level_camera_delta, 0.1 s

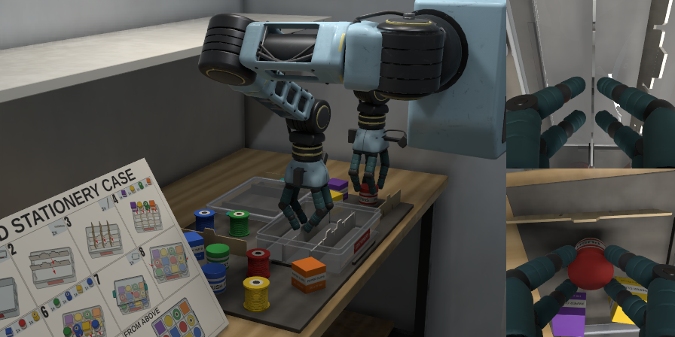R 257 507 1497, 0 100 0, -54 0 -84, 24, tips 19 -20 131, 19 20 131, -19 21 131, -19 -21 131. L 101 522 1310, -1 100 1, 88 1 -47, 9, tips 19 13 130, 19 -12 131, -19 -12 131, -19 13 131. Base. Camera 580, 0 30 95, 100 1 0

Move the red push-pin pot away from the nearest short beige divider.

R500456500500500500485t500504499i500493498m500495498r500505498 L494464498500506500501t500500500i500499500m500499500r500501500 B500500500
